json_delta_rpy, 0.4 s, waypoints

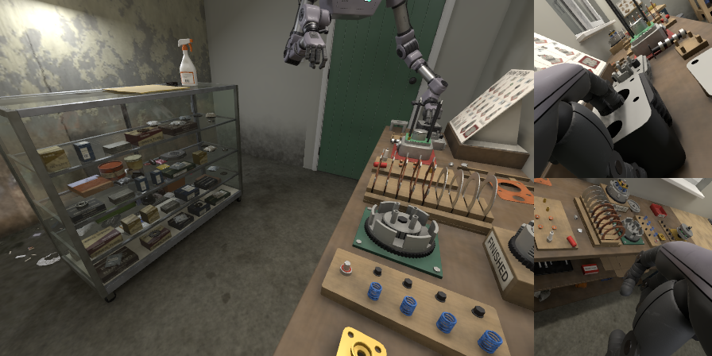R 431 -316 1119, 0 0 -100, 100 0 0, 23, tips 15 20 109, 23 72 110, 5 43 74, -11 40 66, -27 38 59. L 336 394 840, 36 -22 -91, -78 47 -42, 56, tips 13 -10 125, 24 -80 125, 5 -82 125, -11 -40 61, -27 -38 55. Base. Camera 1401 -685 1143, -87 15 -46, 17 99 1

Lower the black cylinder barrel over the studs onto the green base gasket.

{"right": {"position": {"x": -0.4, "y": 0.5, "z": -0.1}, "thumb": {"thumb_x": 0.0, "thumb_y": -0.8, "thumb_z": 0.0}, "index": {"index_x": 0.1, "index_y": -0.1, "index_z": 0.5}, "middle": {"middle_x": 0.0, "middle_y": 0.3, "middle_z": -0.5}, "ring": {"ring_x": -0.1, "ring_y": 0.2, "ring_z": -0.4}, "little": {"little_x": -0.1, "little_y": 0.0, "little_z": 0.1}}, "left": {"position": {"x": -0.1, "y": 0.5, "z": 21.6}, "rotation": {"roll": -0.5, "pitch": -1.1, "yaw": -0.1}, "grip": 0.40, "thumb": {"thumb_x": 9.7, "thumb_y": -59.8, "thumb_z": -26.0}, "index": {"index_x": -2.9, "index_y": 31.5, "index_z": -8.0}, "middle": {"middle_x": 0.0, "middle_y": 30.9, "middle_z": -11.1}, "ring": {"ring_x": 0.0, "ring_y": -1.0, "ring_z": -3.4}, "little": {"little_x": 0.0, "little_y": -1.0, "little_z": -2.2}}, "base": {"forward": -0.1, "left": 0.0, "turn_left": 0.0}}
